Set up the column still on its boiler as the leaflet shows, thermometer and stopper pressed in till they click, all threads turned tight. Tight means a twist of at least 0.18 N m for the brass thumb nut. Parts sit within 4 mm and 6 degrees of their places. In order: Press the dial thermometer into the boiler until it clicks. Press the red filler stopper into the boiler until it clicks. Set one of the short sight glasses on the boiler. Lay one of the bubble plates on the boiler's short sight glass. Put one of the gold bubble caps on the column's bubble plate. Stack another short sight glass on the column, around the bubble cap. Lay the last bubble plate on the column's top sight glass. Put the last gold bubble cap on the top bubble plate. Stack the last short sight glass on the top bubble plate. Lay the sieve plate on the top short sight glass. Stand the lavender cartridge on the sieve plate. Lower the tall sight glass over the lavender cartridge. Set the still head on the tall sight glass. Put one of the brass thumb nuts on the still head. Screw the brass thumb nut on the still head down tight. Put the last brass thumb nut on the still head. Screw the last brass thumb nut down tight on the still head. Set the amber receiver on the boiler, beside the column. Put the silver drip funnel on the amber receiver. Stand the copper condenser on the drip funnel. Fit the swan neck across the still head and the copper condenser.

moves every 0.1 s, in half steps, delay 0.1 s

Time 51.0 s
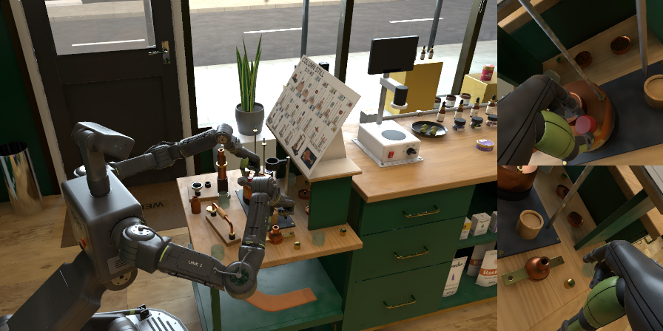C530 R523729553500600500563500578072t515488623i515606624m506544575r490540567l479539559e492717470 L499732628497599486410492458012t515473624i515436625m507455563r490457556l478458551e410712638

L502498496510500512500
L502500499507500507500
hold
L497502499
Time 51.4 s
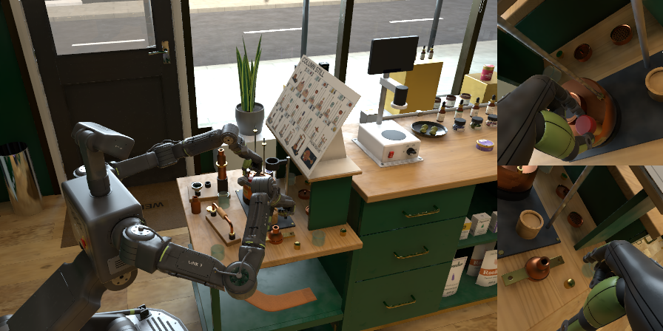C530 R523729553500600500563500578072t515488623i515606624m506544575r490540567l479539559e492717470 L500732628490599493411488456012t515473624i515436625m507455563r490457556l478458551e413709635

L497504499
L498504501
L497502499
L497504499
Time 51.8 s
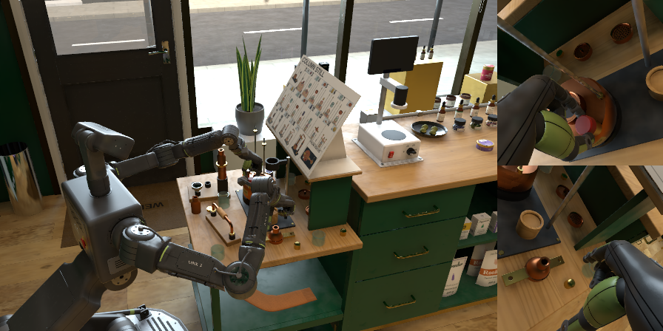C530 R523729553500600500563500578072t515488623i515606624m506544575r490540567l479539559e492717470 L500733628490599493411488456012t515473624i515436625m507455563r490457556l478458551e412710635

hold
L498498501
hold
hold
hold
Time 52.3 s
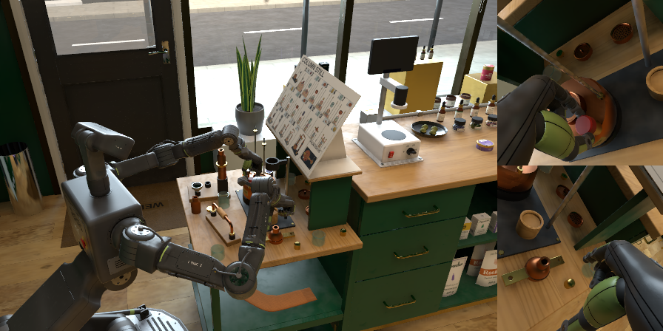C530 R523729553500600500563500578072t515488623i515606624m506544575r490540567l479539559e492717470 L500733628490599493411488456013t515473624i515436625m507455563r490457556l478458551e413710635

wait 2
Lt502482495i503518494
Lt501492498i501508498
Lt500501500i500499500
Lt500503500i500497500
Lt500504500i500496500
Lt500507500i500491500m500500502r500502502l500501501
Lt501505500i500493500m500501506r500502506l501502505
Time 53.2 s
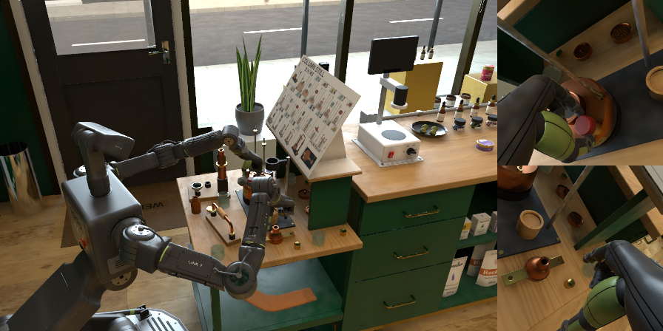C530 R523729553500600500563500578072t515488623i515606624m506544575r490540567l479539559e492717470 L500733628490599493411488456018t514477624i515432626m507455563r490457556l478458551e413710635

Lt501502500r500500505l500501504
Lm500500506r500501503l500500505
Lt500499500m500500506r500500502l500501504
L496496501m500500505l501501504
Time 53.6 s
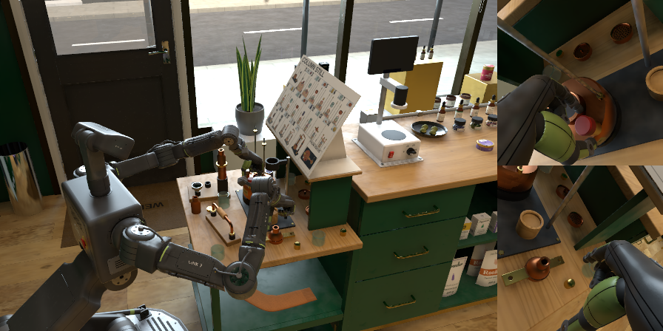C530 R523729553500600500563500578072t515488623i515606624m506544575r490540567l479539559e492717470 L500733628490599493411488456024t515480624i515426626m507456571r491459561l478460557e413710635

L496488501501500497500r500500502
L497478499504500495500i500501500r500500502
L495472496508500490500m500500501l500500501
L491470494511500483500r499500502
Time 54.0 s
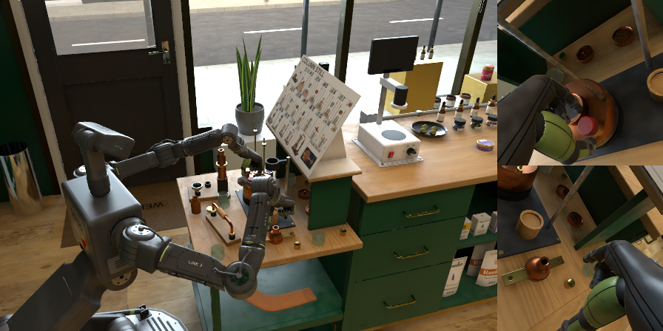C530 R523729553500600500563500578072t515488623i515606624m506544575r490540567l479539559e492717470 L500730628494600496410493456023t515480624i515427626m507456574r491459564l479461559e412709636

L491480497508500487500
L494490499504500495500r500500502
hold
Lt500498500i500503500
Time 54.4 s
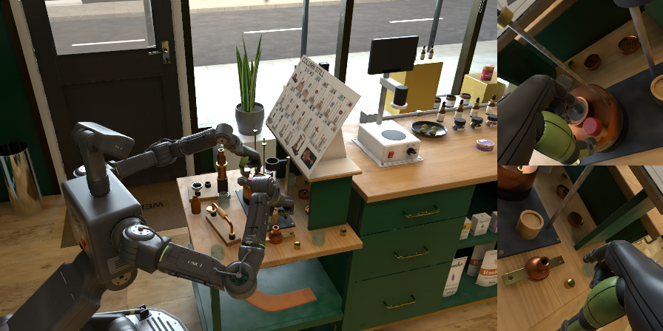C530 R523729553500600500563500578072t515488623i515606624m506544575r490540567l479539559e492717470 L499727628500600500410499456023t515480624i515427626m507457574r490459566l478461560e410709638

Lt500495500i500505500
Li500506500
Lt500496500i500506500
Lt500496500i500506500
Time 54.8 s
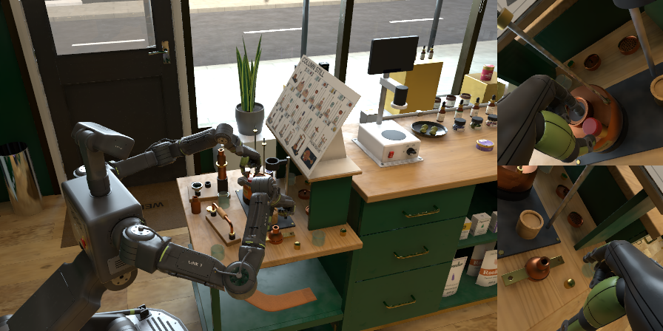C530 R523729553500600500563500578072t515488623i515606624m506544575r490540567l479539559e492717470 L499727627499600500410499456016t515475624i515433626m507457574r490459566l479461560e410709638

Lt500496500i500506500
Lt500496500i501506500
Lt500496500i501506500
Lt500496500i501506500
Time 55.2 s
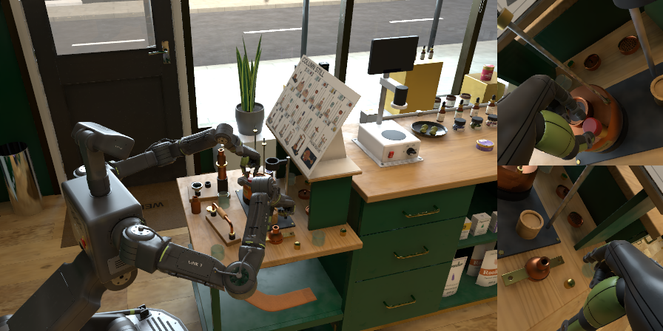C530 R523729553500600500563500578072t515488623i515606624m506544575r490540567l479539559e492717470 L499727627499600500410499456008t515471624i516440626m507456574r490459566l479461560e410709638

Lt499496500i500506500
Lt499495500i500506500
Lt500495500i501506499
Lt500495500
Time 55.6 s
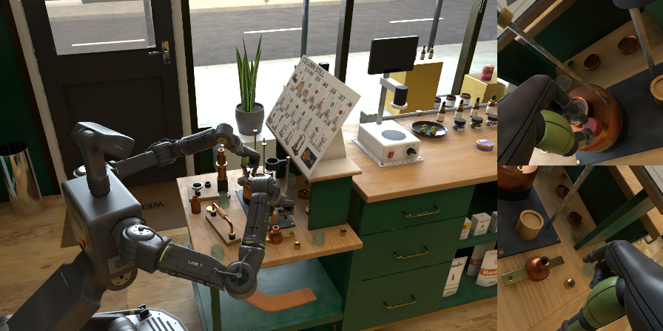C530 R523729553500600500563500578072t515488623i515606624m506544575r490540567l479539559e492717470 L499727627499600500410499456000t515465624i516447626m507456574r490459566l479461560e410709638

Lt500495500
Lt500495500
Lt500495500
Lt500498499
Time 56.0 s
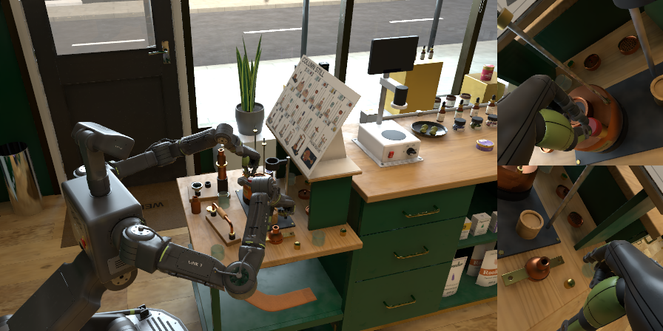C530 R523729553500600500563500578072t515488623i515606624m506544575r490540567l479539559e492717470 L499727627499600500410499456000t515461625i517448625m507456574r490459566l479461560e410709638

Lt500495498i500505499m500500499r500500499l500500499
Lm500500497r500500497l501500497
Lt501495499
L498502501m500500497r500500497
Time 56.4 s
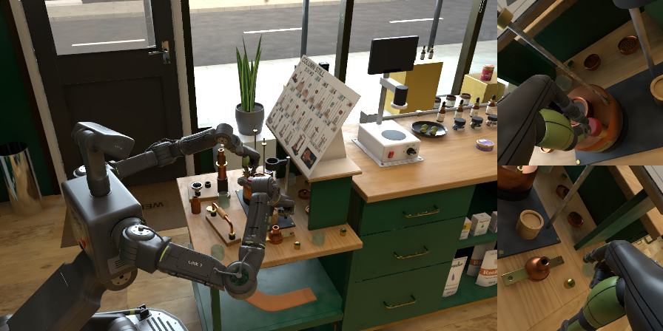C530 R523729553500600500563500578072t515488623i515606624m506544575r490540567l479539559e492717470 L499727627499600500410499456000t514460624i517449625m507456572r490459564l479461557e410709638

L501506504m500500497r500500497l500499498
L501508504t501494498i501505498
L498508501m500500498
L497508499t501495498i501504498l500500499
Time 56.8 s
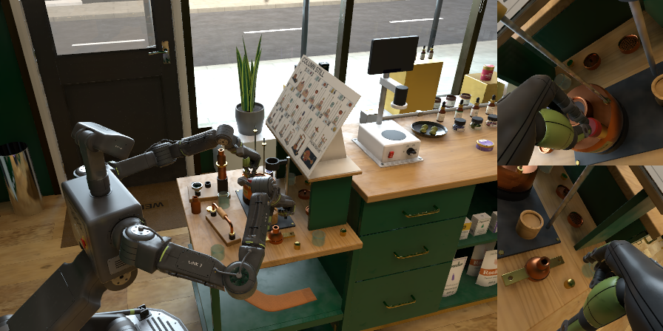C530 R523729553500600500563500578072t515488623i515606624m506544575r490540567l479539559e492717470 L500729628499600499410499456000t515460624i517449625m507456569r490459561l479460555e410710638

L496510501i501504499
L497512502t501493498i501506498
L498516501500498500500t501488497i501512496m500500499r499499499
L498520501t501487496i502512495m500500497r499499498l500499498
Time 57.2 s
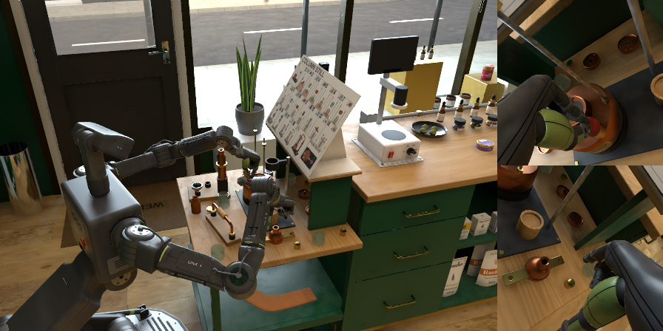C530 R523729553500600500563500578072t515488623i515606624m506544575r490540567l479539559e492717470 L500730628501600500410500456000t515460624i517450625m507456568r490459561l479460555e410711638

L498526501r500499497
L498530504m500500497l500499498
L498534504m500499498r500499498l500499498
L501538504m500499498r500499498
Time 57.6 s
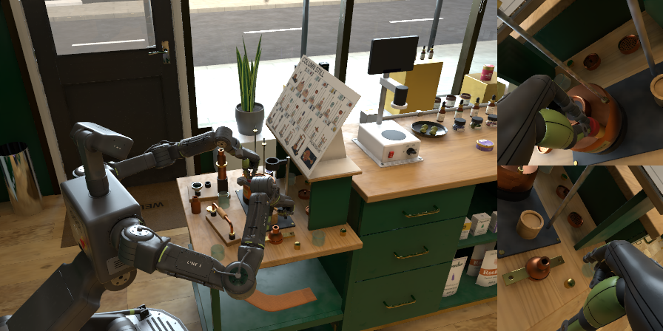C530 R523729553500600500563500578072t515488623i515606624m506544575r490540567l479539559e492717470 L499730628501600500410501456000t514459624i518449625m507456564r490458558l478459552e409712638

L501542504
L502502503501500502500
L502502503499500503500
hold
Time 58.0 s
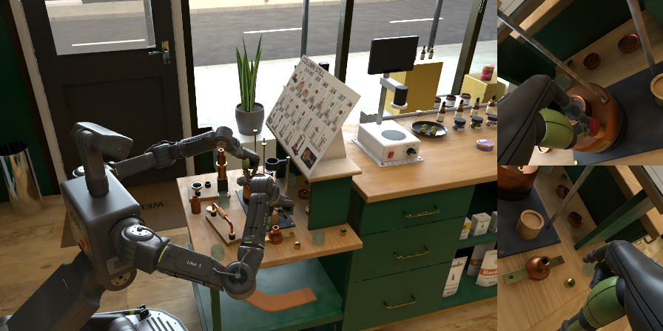C530 R523729553500600500563500578072t515488623i515606624m506544575r490540567l479539559e492718470 L500730628501600500410500456000t514459624i518449625m507455563r490457556l478458551e410711638

hold
Lm500500499
hold
L492500498
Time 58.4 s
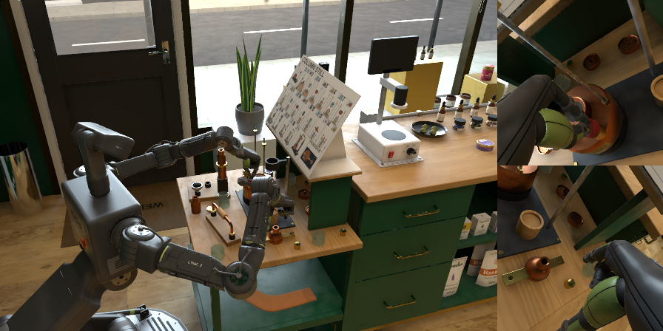C530 R523729553500600500563500578072t515488623i515606624m506544575r490540567l479539559e492717470 L500730628501600500410500456000t514458624i518449625m507455563r490457556l478458551e410712638

L480490487503504501500
L467480471503510501500
L455472453503516498500r499499499
L450472437504520499500t502489496i501512496r499499500
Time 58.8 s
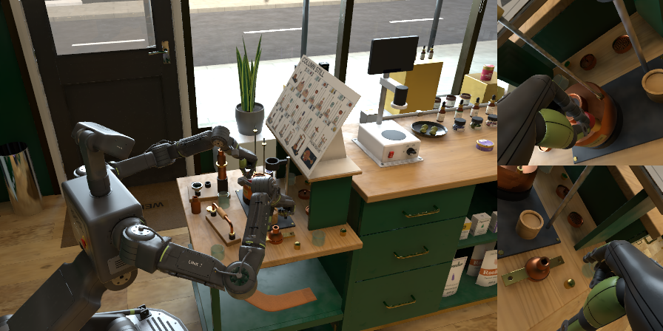C530 R523729553500600500563500578072t515488623i515606624m506544575r490540567l479539559e492717470 L494727622501600502408502462000t514458624i518449625m507455562r490457556l478458551e407712640

L449480418507528500500t501494498i500506498m500500504r500501502l500500501
L455490405508532502500t501504500i499496500m500501506r500501504l501502505
L465502399509534503500t501517500i497479501m500503509r500502508l501503507e511490491
L472512394511536502500t501507500i499492500m500501508r500502507l500501504e514476489
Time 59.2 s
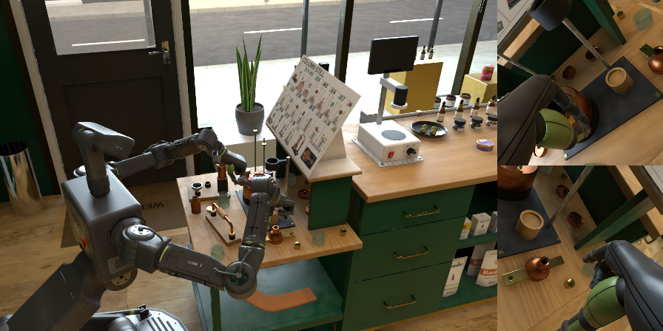C530 R523729553500600500563500578072t515488623i515606624m506544575r490540567l479539559e492717470 L486725605501600507402503480000t514461624i517447626m507456567r490458559l478460554e407713640

L477522395511534502500t500515500i498484499r500501505l500500502e520486480
L479528394508534502500t500504500i500498499l500500502
L481536398508534502500t500515500i499485500r500500501
L477546403510534501500t500519500i500481500r500500501
